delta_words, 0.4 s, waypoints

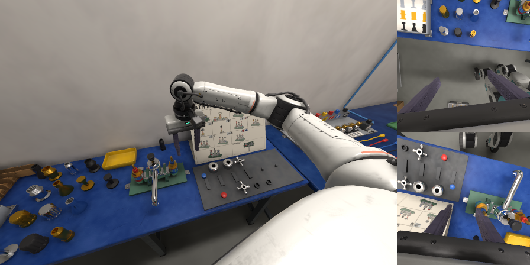R -45 401 368, 0 100 1, -94 0 -34, 64. L -436 260 -48, 0 100 0, 87 0 50, 128. Base. Head -30 40. Camera 572, 0 64 77, 100 0 0

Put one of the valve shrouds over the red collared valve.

R right 31 down 9 away 6 ccw 44 L right 0 E501500
